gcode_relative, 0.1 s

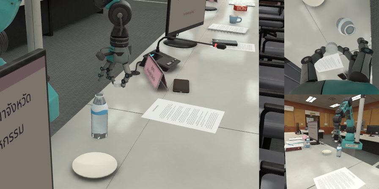R 207 375 213, 1 -1 -100, -92 -39 -1, 25, tips 0 -21 121, 19 66 122, 0 19 123, -19 65 122. Camera 1225 -114 650, -80 46 -39, 48 88 5

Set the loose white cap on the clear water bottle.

G91 G1 X-12.1 Y-14.4 Z-5.9 A-0.1 B0.0 C1.9 S10.1
